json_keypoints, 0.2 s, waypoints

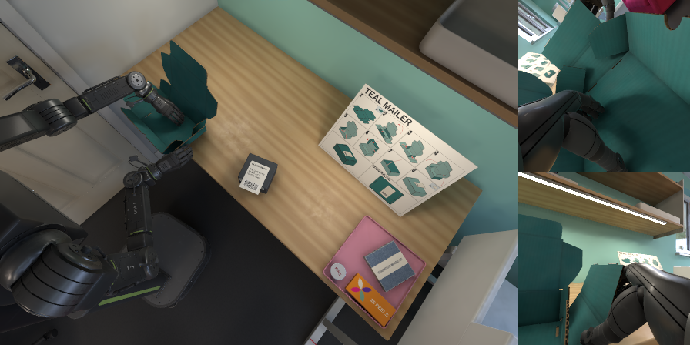R 465 -20 876, 85 10 -52, 44 -68 58, 61, tips 13 2 105, 17 76 105, 3 76 105, -11 77 102, -23 78 91. L 573 144 811, 11 -6 -99, 5 100 -5, 81, tips 13 12 101, 18 -85 104, 3 -85 105, -11 -86 102, -24 -85 88. Base. Camera 273 -484 1736, 29 18 -94, 53 -85 1
{"right": {"points": [363.1, -31.8, 939.4, 446.5, 8.0, 852.9, 482.5, -47.1, 900.1], "thumb": [12.5, 2.5, 104.8], "index": [17.4, 75.9, 105.3], "middle": [3.3, 76.3, 105.3], "ring": [-10.8, 76.7, 102.2], "little": [-23.3, 78.0, 90.6]}, "left": {"points": [559.6, 151.2, 930.4, 575.5, 194.4, 808.7, 570.2, 94.0, 814.0], "thumb": [13.0, 11.8, 100.8], "index": [18.2, -85.5, 104.5], "middle": [3.3, -85.4, 105.0], "ring": [-10.5, -85.6, 102.1], "little": [-23.7, -84.8, 87.5]}, "base": [0.0, 0.0, 0.000]}

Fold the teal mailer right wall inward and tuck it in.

{"right": {"points": [366.8, -25.9, 940.0, 447.1, -4.5, 845.9, 485.7, -34.9, 900.8], "thumb": [13.2, 9.9, 104.9], "index": [17.3, 70.9, 105.3], "middle": [3.3, 74.4, 105.3], "ring": [-10.8, 74.8, 102.2], "little": [-23.3, 77.0, 91.6]}, "left": {"points": [557.5, 153.3, 922.7, 572.9, 191.1, 801.4, 568.3, 102.0, 805.8], "thumb": [15.4, 10.0, 101.7], "index": [18.2, -85.5, 105.5], "middle": [4.3, -76.4, 107.0], "ring": [-10.5, -85.5, 102.1], "little": [-23.6, -85.4, 87.2]}, "base": [-0.3, 0.2, 0.001]}
